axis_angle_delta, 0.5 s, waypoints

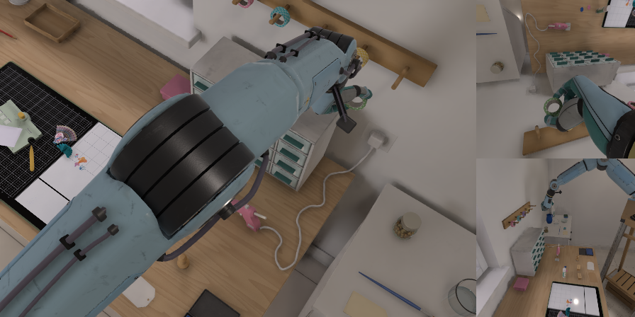R 614 -727 457, 22 -85 -49, 19 53 -83, 26, tips 15 17 124, 15 71 125, 6 45 65, -10 43 57, -22 41 52. Camera 107 -367 1173, 49 -13 -86, -17 -98 6

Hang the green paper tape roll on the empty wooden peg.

position: 0.0 -7.1 1.5; rotation: 0.04 -0.58 -0.81 17.2; gripper: 1.0; thumb: 0.1 0.7 0.0; index: 0.1 -0.7 -0.1; middle: 0.0 0.0 0.0; ring: 0.0 -0.1 0.1; little: 0.1 0.0 0.1
